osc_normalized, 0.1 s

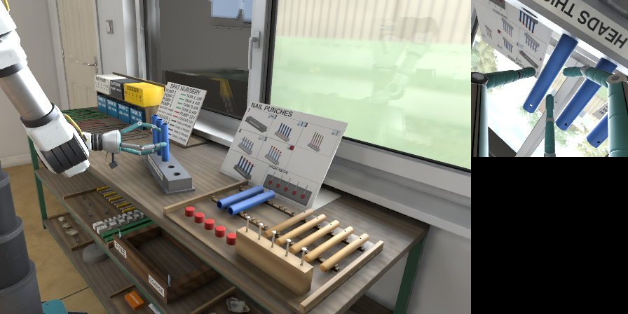R 545 107 126, 95 -31 -5, 31 95 1, 50, tips 0 -32 199, 26 16 199, -27 16 199. Base. Camera 27 -999 509, 58 74 -34, 80 -60 4

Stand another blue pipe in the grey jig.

[-0.050, -0.006, 0.099, 0.004, 0.021, 0.000, 0.42, 0.000, 0.000, 0.000, 0.005, -0.001, 0.006, 0.000, 0.000, 0.000, 0.000, 0.000, 0.000]
